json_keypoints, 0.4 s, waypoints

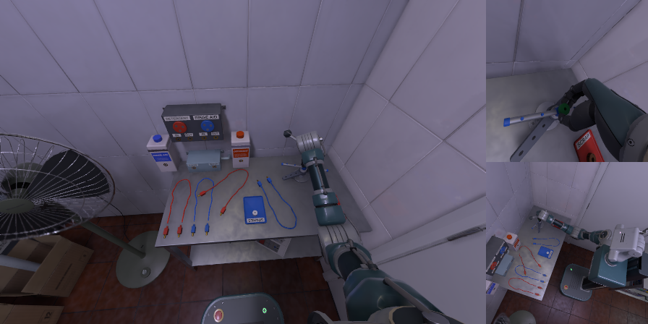R 626 -346 102, -1 1 -100, 60 -80 -1, 19, tips 15 30 125, 23 64 125, 6 63 125, -10 43 56, -22 42 51. Base. Camera 132 -9 679, 67 -5 -74, -8 -100 0
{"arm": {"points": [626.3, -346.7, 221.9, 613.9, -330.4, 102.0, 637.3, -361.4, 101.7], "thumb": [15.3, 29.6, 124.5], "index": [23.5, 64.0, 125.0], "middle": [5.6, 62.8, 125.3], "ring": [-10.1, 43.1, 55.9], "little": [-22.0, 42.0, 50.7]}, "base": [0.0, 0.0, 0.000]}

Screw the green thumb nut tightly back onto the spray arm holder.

{"arm": {"points": [627.0, -345.6, 222.0, 626.2, -333.8, 101.9, 624.6, -357.8, 102.0], "thumb": [16.0, 41.9, 121.3], "index": [23.3, 58.1, 123.4], "middle": [6.2, 56.4, 123.0], "ring": [-10.2, 43.3, 55.8], "little": [-21.7, 42.1, 50.6]}}
